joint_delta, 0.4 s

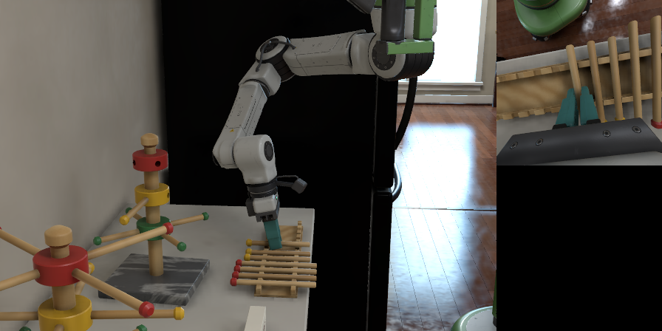R joints 64 86 -128 114 -98 62 -110, 601 -52 34, -20 7 -98, 33 94 0, 11. Torso joints 452. Base. Camera 1017 1441 671, -22 -93 -28, -97 23 -1

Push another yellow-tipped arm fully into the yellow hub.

R516548562533561528559489 T499 B500500500
